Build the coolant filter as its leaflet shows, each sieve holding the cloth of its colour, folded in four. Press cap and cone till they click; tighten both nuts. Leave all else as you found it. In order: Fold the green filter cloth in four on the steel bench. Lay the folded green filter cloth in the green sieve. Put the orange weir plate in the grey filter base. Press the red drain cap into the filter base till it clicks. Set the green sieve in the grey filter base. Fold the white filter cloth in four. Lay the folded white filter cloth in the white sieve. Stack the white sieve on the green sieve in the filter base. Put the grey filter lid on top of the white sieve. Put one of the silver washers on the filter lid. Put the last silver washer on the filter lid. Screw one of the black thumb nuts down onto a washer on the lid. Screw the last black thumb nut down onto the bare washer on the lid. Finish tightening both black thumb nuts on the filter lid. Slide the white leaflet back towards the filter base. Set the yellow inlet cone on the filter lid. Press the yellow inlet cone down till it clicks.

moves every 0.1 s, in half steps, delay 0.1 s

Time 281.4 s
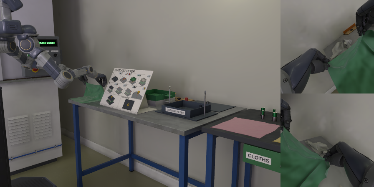C510 R418572771515590541547458577000t514551623i522555627m502552628r487547622l472549609e376547655 L379574805541590515423543452000t515447622i524443627m504453625r488453622l473451609e261527800

R467492467e477516475 L477498478
R464500465e471520473 L475502477
R461502465 L474504475
R463502466 L474504475
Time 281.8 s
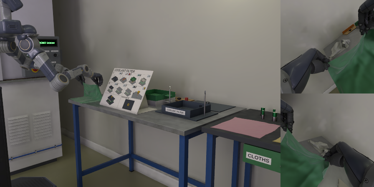C510 R411570764515590541547458577000t514551623i522555627m502552628r487547622l472549609e370551648 L374573801541590515423543452000t515447622i524443627m504453625r488453622l473451609e256529800

R464502465 L474504475
R464504465 L475506477
R466510469 L477510478
R469516474 L480514480
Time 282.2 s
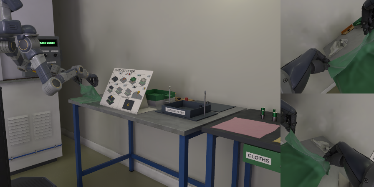C510 R402571755515590541547457577000t513551623i522555627m502552628r487547622l472549609e358557642 L368575795541590515423543452000t515447622i524443627m504453625r488453622l473451609e250533797

R471518476 L481516482
R472520474e461510481 L481516482
R472518474e463508479 L481518482
R472518474e463506479 L481518482
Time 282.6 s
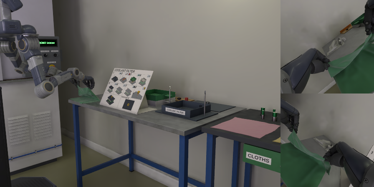C510 R396575751515590541547457577000t513551623i522555627m502552628r487547622l472549609e350560639 L364578792541590515423543452000t515447622i524443627m504453625r488453622l473451609e248537795

R475520477 L483516483
R479522482 L486516486e491506495
R482522485 L488518490e494506495
R483522483 L489518491
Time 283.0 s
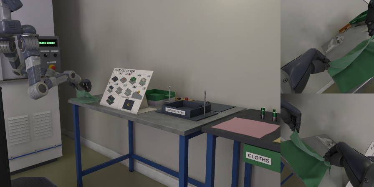C510 R391580746515590541547457577000t513551623i522555627m502552628r487547622l472549609e342561633 L361583788541590515423543452000t515447622i524443627m504453625r488453622l473451609e244540792

R483522483e499490473 L489518488
R484520484e508486472 L488516487
R488512490e507490482 L491510492
hold
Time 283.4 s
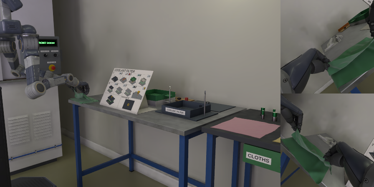C510 R388584743515590541547458577000t513551623i522555627m502552628r487547622l472549609e342559629 L359586786541590515423543452000t515447622i524443627m504453625r488453622l473451609e242542790

hold
hold
hold
hold
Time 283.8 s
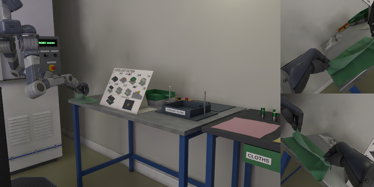C510 R387585743514590540547458577000t513551623i522555627m502552628r487547622l472549609e342558628 L358587786541590515423542452000t515447622i524443627m504453625r488453622l473451609e242542789

R494506495 L495506496
R488514493e499496492 L490512494
R486518491e500496487 L487516494
R485518493e499496489 L490516494
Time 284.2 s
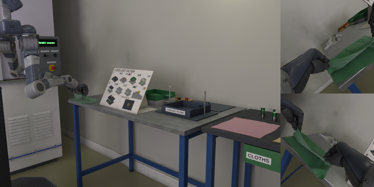C510 R385588742514590540547458577000t513551623i522555627m502552628r487547622l472549609e342557626 L357589785541590515423543452000t515447622i524443627m504453625r488453622l473451609e240544788

R485518493e498496490 L490516494
R487518494e496496492 L490514494
R490518494e500496494 L491514495
R491516495e501496493 L493512496
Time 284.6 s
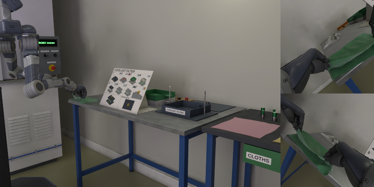C510 R383591741514590541547458577000t513551623i522555627m502552628r487547622l472549609e342557625 L355592784541590515423543452000t515447622i524443627m504453625r488453622l473451609e239545786

R491514495e502498494 L493512496
R491514495e500498494 L493512496
R492514494e500498494 L493512496
R492514494e498498496 L495510496
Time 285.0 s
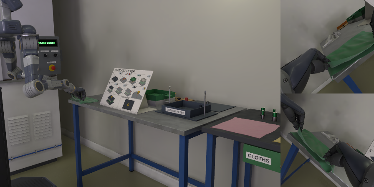C510 R382595740514590541547458577000t513551623i522555627m502552628r487547622l472549609e342556623 L354595784541590515423543452000t515447622i524443627m504453625r488453622l473451609e238546784

Re500500497 L497506497
hold
hold
hold
Rt507535478i497476488m503485490r500502500l500502501 Lt506468479i495529486m502510494r500498500l499499500
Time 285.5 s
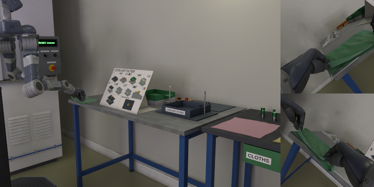C510 R381596739514590540547458577000t513551623i522555627m502552628r487547622l472549609e342556623 L354596784541590515423542452000t515447622i524443627m504453625r488453622l473451609e237547783

Rt504512493i499490495m502497495r499509500l498508501 Lt503490493i497513495m500497499r499491501l499495500
Rt502486500i500506498m501512499r500516500l499516501 Lt501517502i498497498m500482503r500484501l498481501
Rt502476502i500512500m502512498r500519501l500518500 Lt501525503i498490498m501481501r499484500
Rt502471502i498512499m502514498r501512500l502512499 Lt501530503i498488498m501480502r501489499l501487500
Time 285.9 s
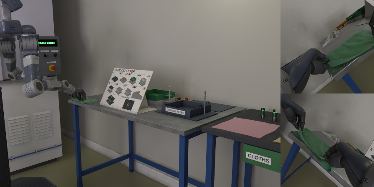C510 R381596739514590540547458577000t514548622i523558626m503558627r487558622l471560610e342556623 L354596784541590515423542452000t514449621i523442627m503447624r487442622l471440610e237547783

Rt501480501m501508498l501506499 Lt501524501i498490498m501489499r500493499l502495499
Rt500493500i499502499m500503499r500501499l501502500 Lt500508500i499497500m501497500
Rt499501500m500499500 Lt500499500i500501500r500498500
Lt500495500i500499501r500502500l500502500
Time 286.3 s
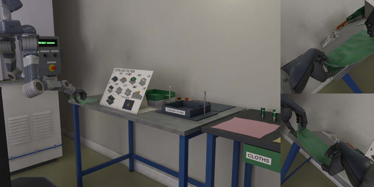C510 R381596739514590540547458577029t516524624i521568625m504568625r488567621l472569609e342556623 L354596784541590515423542452029t515476624i521431625m504432625r487433621l473431610e237547783

Lt501483496i500505498m500504498r500504500l500503500
Lt502474492i500510497m500507497
Lt502480494m500506498
Lt499512504i500497502m500497502r500497500l500497500
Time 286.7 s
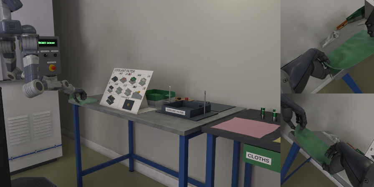C510 R381596739514590540547458577025t515527624i521567625m504567625r487567621l473569610e342556623 L354596784541590515423542452003t516456619i521439623m504437623r487436621l473434610e237547783

R495496496 L495496496t498521506i500493503m500495502
R492488491e507490488 L489488491t498522505i500493502
R487480484e515482479 L483480489t500508501i500498500
R486476483e516480477 L480478486
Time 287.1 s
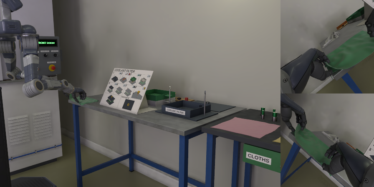C510 R380595738514590540547458577025t515527624i521567625m504567625r487567621l473569610e342555621 L352595783541590515423543452026t515474625i521433625m504433625r487433621l473431610e236547783

R487474481e519480477 L482476485t500498500
R490466481e526476478 L479470488
R493460484e532472477 L476464488t500499500
R494456482e535468480 L475462489
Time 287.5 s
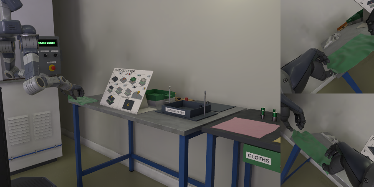C510 R378588734514590540547458577025t515527624i521567625m504567625r487567621l473569610e346550616 L348589780541590515423543452025t515473625i521433625m504433625r487433621l473431610e233545784

R493456484e536466478 L476462488
R493456484e537464481 L476462488
R494462485e533466483 L478466489
R496478492e519480493 L487482494
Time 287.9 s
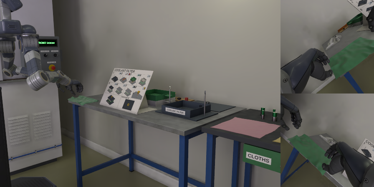C510 R376579731514590540547458577025t515527624i521567625m504567625r487567621l473569610e354543611 L343581777541590515423543452025t515473625i521433625m504433625r487433621l473431610e229541787

R497492497e507494498
hold
hold
L498498499
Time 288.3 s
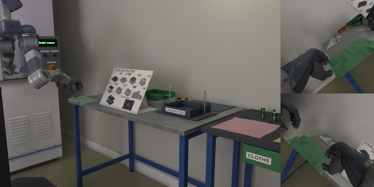C510 R376577730514590540547458577025t515527624i521567625m504567625r487567621l473569610e356540610 L342579777541590515423542452025t515473625i521433625m504433625r487433621l473431610e228539787

hold
B505500500
B516500499
L502500501 B529500499
B540500499
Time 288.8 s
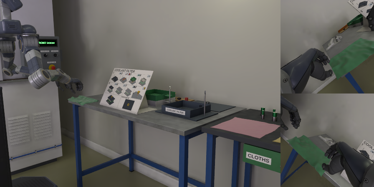C510 R377576731515590541547457577025t515527624i521567625m504567625r487567621l473569610e358540612 L343579778541590515423543453025t515473625i521433625m504433625r487433621l473431610e230539789

B547499499
B548499498
B543500498
R495496493501500498500 B535500499
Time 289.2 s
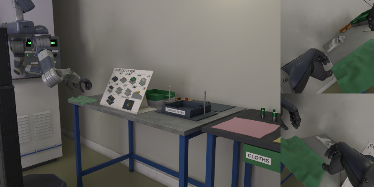C510 R393577745514590540548458577025t515527624i521567625m504567625r487567621l473569610e372540625 L359580792540590514423542453025t515473625i521433625m504433625r487433621l473431610e244539803

R491494492 B523500500
B509500500
hold
hold
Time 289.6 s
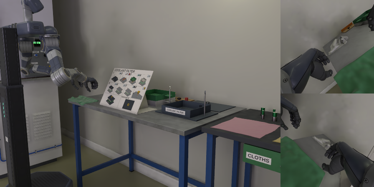C510 R401577753515590540548458577025t515527624i521567625m504567625r487567621l473569610e379540632 L367579800540590514423542453025t515473625i521433625m504433625r487433621l473431610e252539810

hold
hold
hold
hold
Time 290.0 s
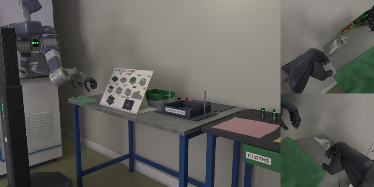C510 R400577752515590541548457577025t515527624i521567625m504567625r487567621l473569610e379540632 L366579799541590515423543453025t515473625i521433625m504433625r487433621l473431610e252539810

hold
hold
L483504504505512491500t500509500i500492500m500491500r500491500l500491500
L470512511508524484500t500511500i500489500m500489500r500489500l500489500
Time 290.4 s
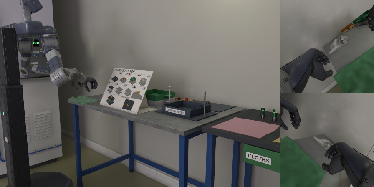C510 R400577752515590541548457577025t515527624i521567625m504567625r487567621l473569610e379540632 L366579799541590515423542453025t515473625i521433625m504433625r487433621l473431610e252539810

L463516513507530482500
L463516511507530482500
L461516509508530484500
L462518508507530485500
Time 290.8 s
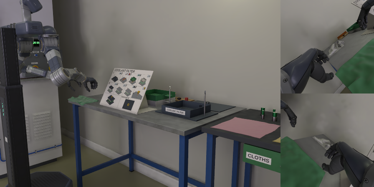C510 R400577752515590541548458577025t515527624i521567625m504567625r487567621l473569610e379540632 L360582802554583510421555472046t515483625i521423625m504423625r487422621l473420610e236537801

L468518504505528488500e476536410
L476510506505522488500e490504474
L481504510506518487500e494494498
R499500502 L482514506504518485500e501504496
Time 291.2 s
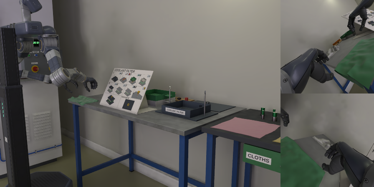C510 R400577752515590541548457577025t515527624i521567625m504567625r487567621l473569610e379540632 L354585803564577502423564491047t515484625i521422625m504422625r487422621l473420610e229544783

L483524499500524482500e513514497
L484528494498528477500e522516508
L482532493498528477500e530516517
L484532494496528476500e537520518
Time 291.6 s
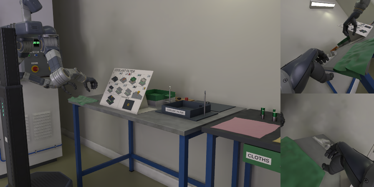C510 R400577752515590541548457577025t515527624i521567625m504567625r487567621l473569610e379540632 L350589803573567491433574504047t515484625i521422625m504422625r487422621l473420610e231546783

L484532494496528476500
L485532493498528477500
L487532494498528477500
L488522495498520483500e550518515
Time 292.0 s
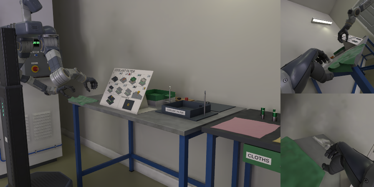C510 R400577752515590541548457577025t515527624i521567625m504567625r487567621l473569610e379540632 L347597801581551472451586516047t515484625i521422625m504422625r487422621l473420610e244552789

L494510495
L497502497500502500500
hold
L498498499
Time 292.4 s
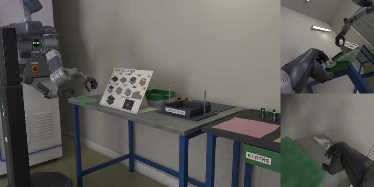C510 R400577752515590541548457577025t515527624i521567625m504567625r487567621l473569610e379540632 L346599801582547466457588518047t515484625i521422625m504422625r487422621l473420610e247553789

L507504498498500496500
L520512498496498489500
L528516495494498485500
L530518491494500485500
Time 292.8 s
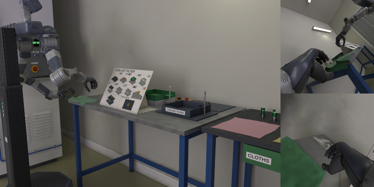C510 R400577752515590541548457577025t515527624i521567625m504567625r487567621l473569610e379540632 L348600801584543466460590517047t515484625i521422625m504422625r487422621l473420610e251555789

L531520494494500485500
L529520496494498485500
L526514490495498491500
L523506488498498496500
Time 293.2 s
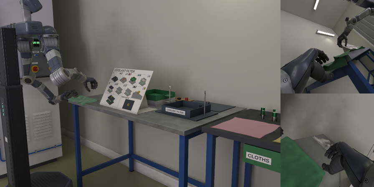C510 R400577752515590541548457577025t515527624i521567625m504567625r487567621l473569610e379540632 L355604800588531464471595512047t515484625i521422625m504422625r487422621l473420610e266558791

L521500487
L520500485500500500500
L520500485
L521500487
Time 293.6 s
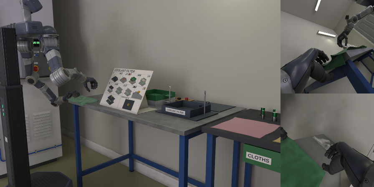C510 R400577752515590541548457577025t515527624i521567625m504567625r487567621l473569610e379540632 L360605797589529465473596511047t515484625i521422625m504422625r487422621l473420610e271559791

L513496490
L501490493
L493488496
L491490498
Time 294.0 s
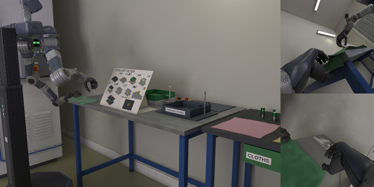C510 R401577752515590541548458577025t515527624i521567625m504567625r487567621l473569610e379540632 L363604795589529465473596511047t515484625i521422625m504422625r487422621l473420610e271559790

L493490499
L493490499
L492490501
L492490501
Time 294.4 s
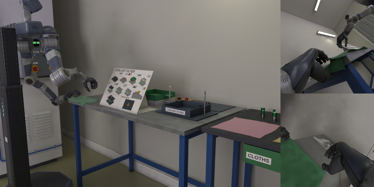C510 R400577752515590541548457577025t515527624i521567625m504567625r487567621l473569610e379540632 L362602795589529465473596511047t515484625i521422625m504422625r487422621l473420610e268559789

L494488498
L495488496
L495488496
L495488496
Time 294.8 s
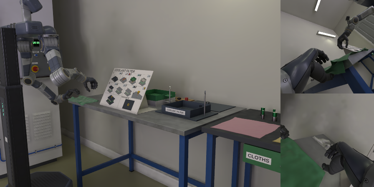C510 R400577752515590541548457577025t515527624i521567625m504567625r487567621l473569610e379540632 L361600795589529465473596511047t515484625i521422625m504422625r487422621l473420610e265559788

L495488496
L495488496
hold
L497496497
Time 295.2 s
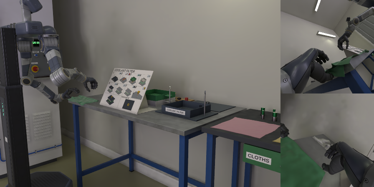C510 R400577752515590541548457577025t515527624i521567625m504567625r487567621l473569610e379540632 L360597794589529465473596511047t515484625i521422625m504422625r487422621l473420610e261559787

hold
hold
L498498499
L498494499
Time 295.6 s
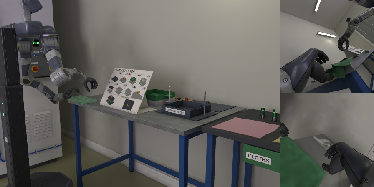C510 R400577752515590541548457577025t515527624i521567625m504567625r487567621l473569610e379540632 L360597794589529465473596511047t515484625i521422625m504422625r487422621l473420610e261559787

L498488499
L498484499
L500484500
L501488498
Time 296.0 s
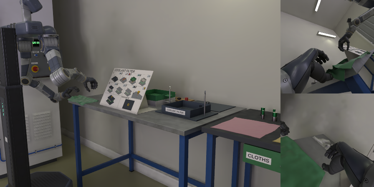C510 R400577752515590541548457577025t515527624i521567625m504567625r487567621l473569610e379540632 L360594794589529465473596511047t515484625i521422625m504422625r487422621l473420610e259559786

L501490498
L501488496
L502488494
L506492492
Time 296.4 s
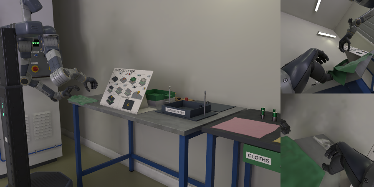C510 R400577752515590541548457577025t515527624i521567625m504567625r487567621l473569610e379540632 L361592794589529465473596511047t515485625i521422625m504422625r487422621l473420610e258559786

L509496492
L509498492
L508498491
hold
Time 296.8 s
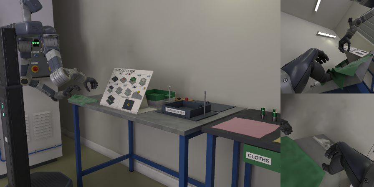C510 R400577752515590541548457577025t515527624i521567625m504567625r487567621l473569610e379540632 L363592792589529465473596511047t515484625i521422625m504422625r487422621l473420610e258559786

hold
hold
L498500499t500493500i500504500m500505500r500505500l500503500
L498502499
L498504499i500504500m500505500r500505500
